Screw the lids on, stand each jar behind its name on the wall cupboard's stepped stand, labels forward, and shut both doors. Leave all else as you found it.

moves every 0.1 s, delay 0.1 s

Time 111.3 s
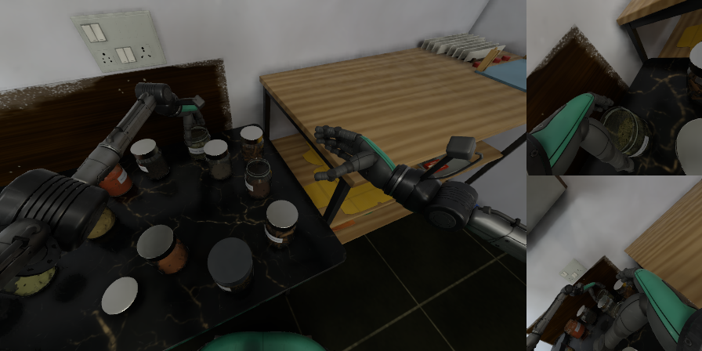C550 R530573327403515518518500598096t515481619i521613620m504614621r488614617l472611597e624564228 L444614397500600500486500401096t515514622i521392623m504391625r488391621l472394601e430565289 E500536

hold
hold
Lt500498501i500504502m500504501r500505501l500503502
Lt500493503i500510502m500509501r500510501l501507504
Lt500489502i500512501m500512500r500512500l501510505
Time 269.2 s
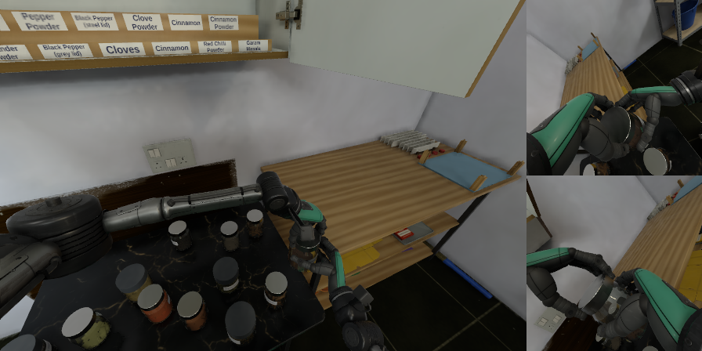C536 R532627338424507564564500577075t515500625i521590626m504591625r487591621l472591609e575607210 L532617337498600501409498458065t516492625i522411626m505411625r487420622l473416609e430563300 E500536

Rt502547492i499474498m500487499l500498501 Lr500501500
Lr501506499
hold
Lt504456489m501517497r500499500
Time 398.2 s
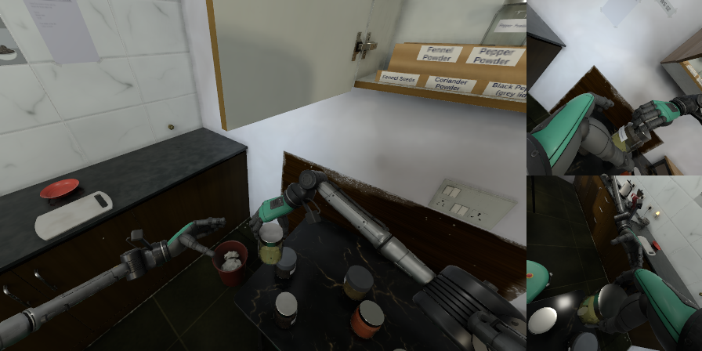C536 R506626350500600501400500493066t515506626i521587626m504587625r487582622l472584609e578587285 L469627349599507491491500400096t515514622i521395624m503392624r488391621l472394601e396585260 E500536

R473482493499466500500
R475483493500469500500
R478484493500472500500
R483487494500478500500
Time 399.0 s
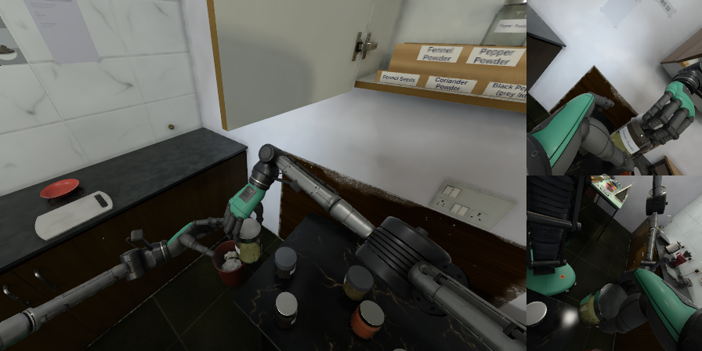C536 R491616346499600500426500433066t515506626i521587626m504587625r487582622l472584609e556573298 L469627349599507491491500400096t515514622i521395624m503392624r488391621l472394601e396585260 E500536

R501500500500500500500
hold
hold
hold
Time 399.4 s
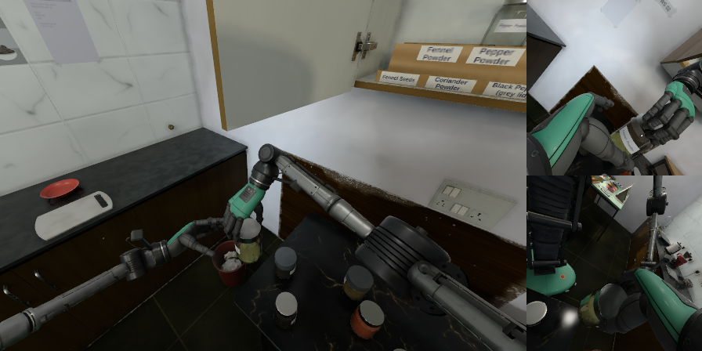C536 R491617346499600500426500433066t515506626i521587626m504587625r487582622l472584609e555573298 L469627349599507491491500400096t515514622i521395624m503392624r488391621l472394601e396585260 E500536

hold
L500500499
hold
L499500500
L499500500
hold
L501500499
R500498500500499500500 L506500499
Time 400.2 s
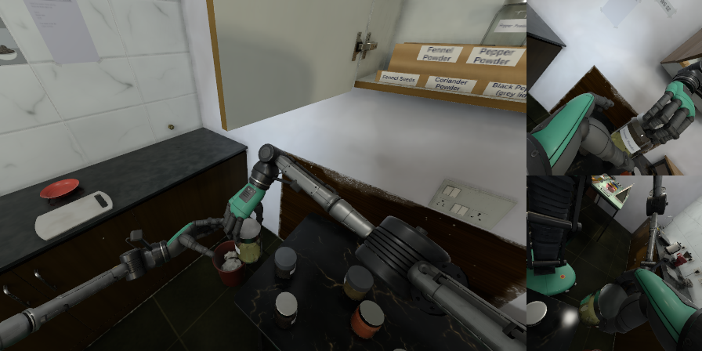C536 R491617346499600500426500433066t515506626i521587626m504587625r487582622l472584609e555573298 L469627349599507491491500400096t515514622i521395624m503392624r488391621l472394601e396585260 E500536

R500498500500498500500e501494503 L512499498
R500499500500496500500e501492503 L522499496
R501499500501496500500e500494503 L530500495
R500498500500496500500e498495501 L533500495
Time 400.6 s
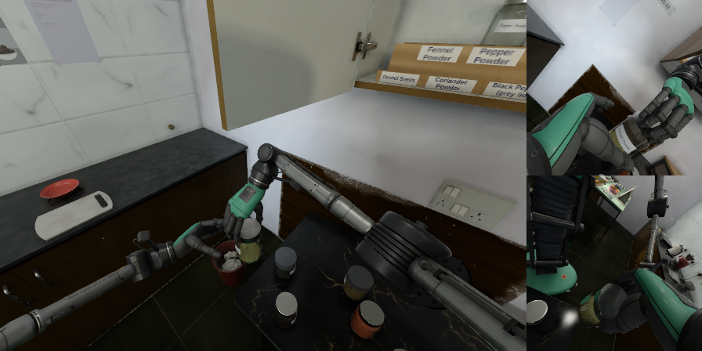C536 R491617346499600500429500430066t515506626i521587626m504587625r487582622l472584609e555571299 L475627348599507491491500400096t515514622i521395624m503392624r488391621l472394601e397586260 E500536

R500498499500496500500 L532499496
R500499499500497500500 L530500496
R500499500500498500500 L526500497
R500499500 L519500498
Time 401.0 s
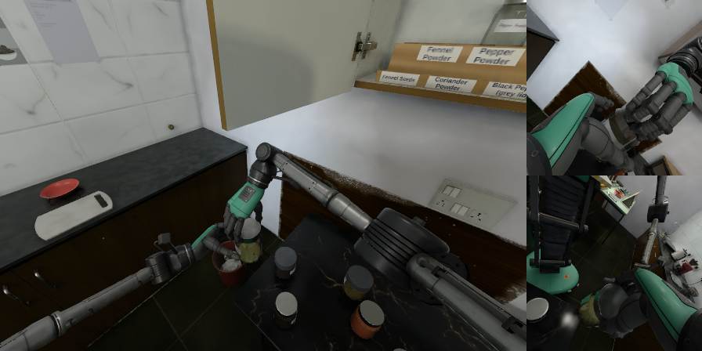C536 R491616346499600501432500427066t515506626i521587626m504587625r487582622l472584609e554570300 L488627346599507491491500400096t515514622i521395624m503392624r488391621l472394601e400590260 E500536

L512499499
L506499499
hold
L500500500
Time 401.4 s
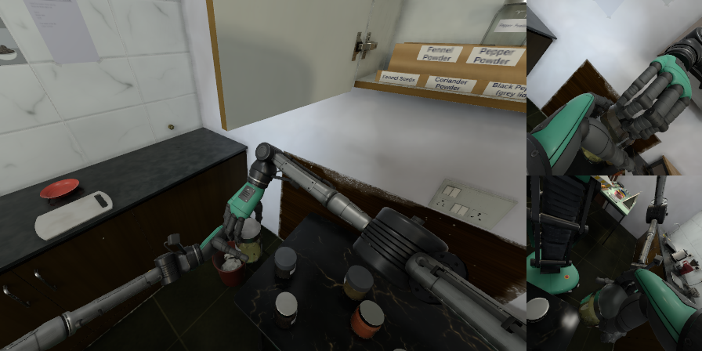C536 R491617346500600500432500426066t515506626i521587626m504587625r487582622l472584609e554570300 L492627346599507491491500400096t515514622i521395624m503392624r488391621l472394601e402591261 E500536

hold
Lt500497501i500504501m501503501r500503501l500503502
Lt500491502i500509501m501508501r500509501l500508504
Lt500488502i500511501m500512501r500512501l500510505
Li500495499m500512500r500512500l500506503
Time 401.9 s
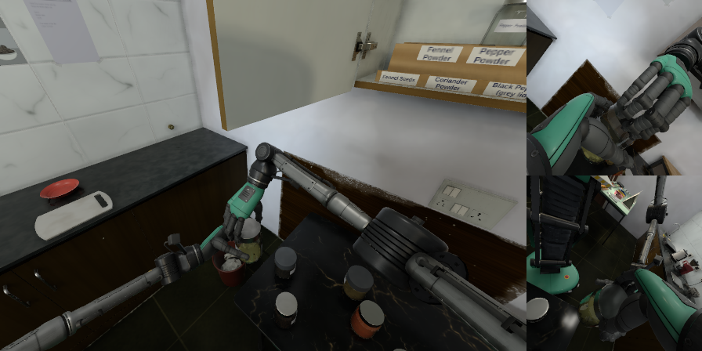C536 R491617346500600500432500426066t515506626i521587626m504587625r487582622l472584609e554570300 L492627346599507491491500400092t515508624i521403626m504398625r488398622l472400604e403591261 E500536

Lt500490500m500512500r500511500l500501501
Lt500489500m500512500r500511500l500502501
Lt500496500m500500499r500499500l500503501
Lt500484501i500508502m500503500r500498500
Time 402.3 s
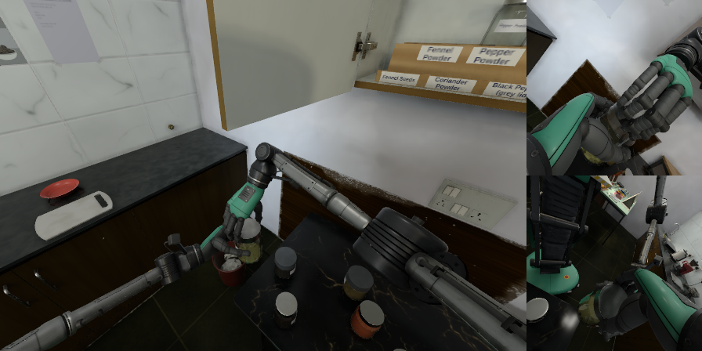C536 R491616346499600500432500426066t515506626i521587626m504587625r487582622l472584609e554570300 L493627346599507491491500400081t516499624i521398625m504408626r487409622l472404607e403591261 E500536

Rt500538494 Lt501466498i500517503m500509499r500499500
Lt502454493i500523503m500515499r500508500
Li500520502
Lt503453491i500520502m500515498r500508500l500501501
Lm500514498r500505500
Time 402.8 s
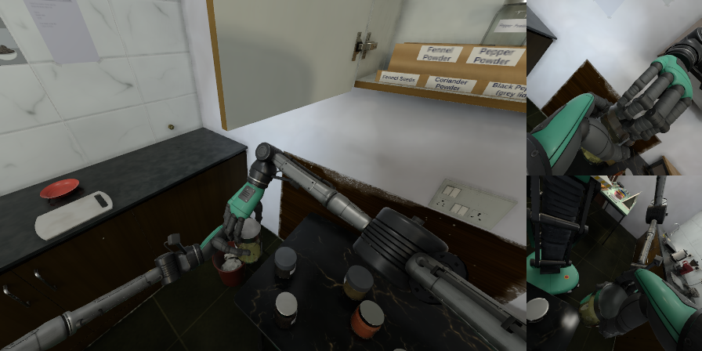C536 R491617346499600500432500426066t515506626i521587626m504587625r487582622l472584609e554570300 L492627346599507491491500400076t515498625i521404627m504409625r487409622l472406607e403591261 E500536

Lr501504500
hold
hold
B500500497
B500499490
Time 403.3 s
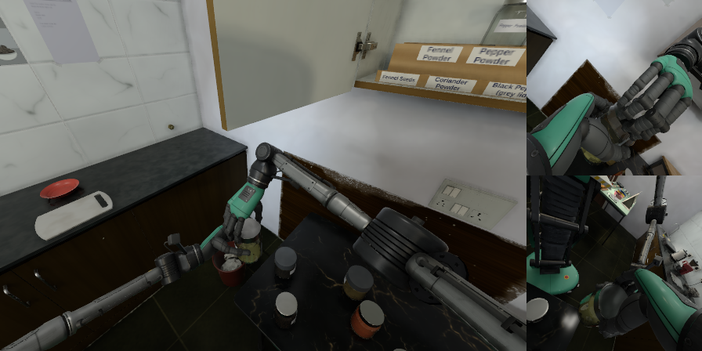C536 R491616346499600500432500426066t515506626i521587626m504587625r487582622l472584609e554570300 L492627346599507491491500400076t515497625i521404627m504409625r488408621l472407608e403591261 E500536

B500498482
B500497475
B500496468
B500496461
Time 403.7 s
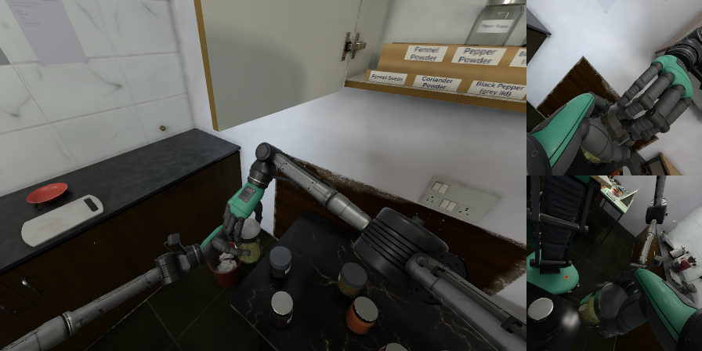C536 R491616346499600500432500426066t515506626i521587626m504587625r487582622l472584609e554570300 L493627346599507491491500400076t515497625i521403627m504409625r488408621l472407608e403591261 E500536

B500495454
B500495448
B500494442
Li499518502m501514499r500505500 B500493437
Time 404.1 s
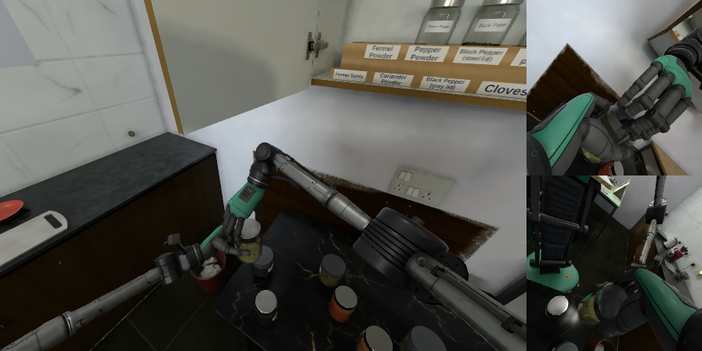C536 R491616346499600500432500426066t515506626i521587626m504587625r487582622l472584609e554570300 L493627346599507491491500400076t515497625i521403627m504409625r488408621l472407608e403591261 E500536

B500492432
B499492427
B499492423
B499491419
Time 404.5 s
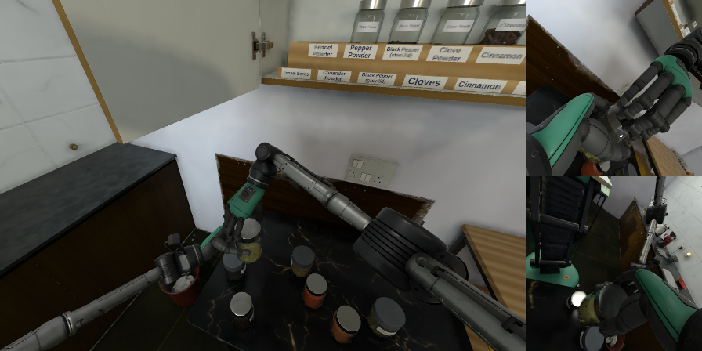C536 R491617346499600500432500426066t515506626i521587626m504587625r487582622l472584609e554570300 L492627346599507491491500400076t516497625i520403627m504409626r488409621l472407608e403591261 E500536

B500491417
B500491414
B500491413
B499490411
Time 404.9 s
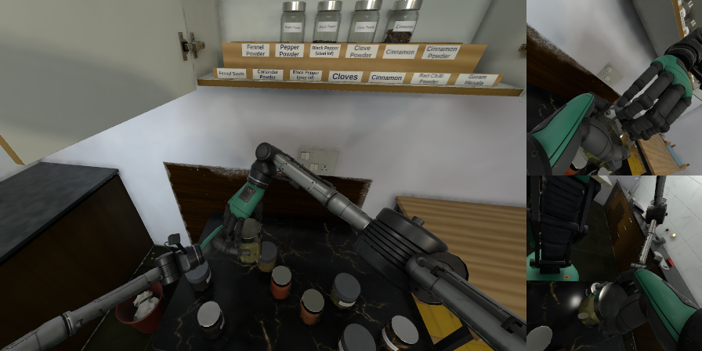C536 R491616346499600500432500426066t515506626i521587626m504587625r487582622l472584609e554570300 L492627346599507491491500400076t516497625i520403627m504409626r488409621l472407608e403591261 E500535

B499490411
B499490412
B500491413
B500491414
